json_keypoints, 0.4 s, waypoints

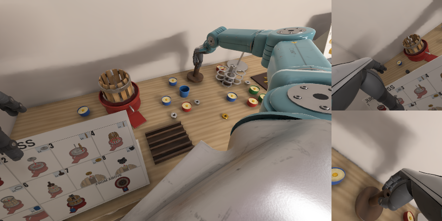R 493 -666 957, 0 0 -100, 87 -50 0, 22, tips 15 28 124, 21 62 125, 4 66 125. L 400 69 1184, 0 1 -100, -99 16 0, 96, tips 15 12 123, 21 -106 124, 4 -106 125. Base. Head -43 52. Camera 107 -52 1407, 45 -42 -78, -68 -73 0
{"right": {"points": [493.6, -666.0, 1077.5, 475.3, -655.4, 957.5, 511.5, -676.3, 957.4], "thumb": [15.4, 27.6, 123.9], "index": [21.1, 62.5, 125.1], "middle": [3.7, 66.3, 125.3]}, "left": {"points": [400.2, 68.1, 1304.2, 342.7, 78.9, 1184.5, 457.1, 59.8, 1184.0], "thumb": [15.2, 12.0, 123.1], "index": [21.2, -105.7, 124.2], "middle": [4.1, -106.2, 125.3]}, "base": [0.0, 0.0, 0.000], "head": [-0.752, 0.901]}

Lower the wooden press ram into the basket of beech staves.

{"right": {"points": [506.1, -623.1, 1177.5, 495.1, -616.5, 1057.5, 517.1, -629.5, 1057.5], "thumb": [17.4, 49.9, 116.6], "index": [20.5, 49.4, 120.3], "middle": [4.5, 57.7, 122.2]}, "left": {"points": [400.3, 68.8, 1305.3, 342.9, 79.4, 1185.5, 457.5, 60.9, 1185.2]}, "base": [-0.3, -0.6, 0.000], "head": [-0.750, 0.900]}
